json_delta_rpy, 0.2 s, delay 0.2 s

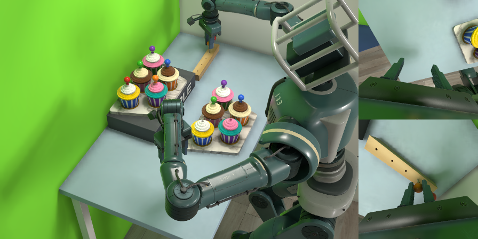R 556 -483 79, 0 1 -100, 79 -61 -1, 21. L 393 215 166, 0 1 -100, -51 -86 0, 71. Base. Camera -69 1121 1381, 30 -63 -72, -91 -42 -2

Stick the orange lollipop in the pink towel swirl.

{"right": {"position": {"x": -5.3, "y": 8.8, "z": 38.7}, "rotation": {"roll": 0.0, "pitch": 0.0, "yaw": -0.2}, "grip": 0.17}}
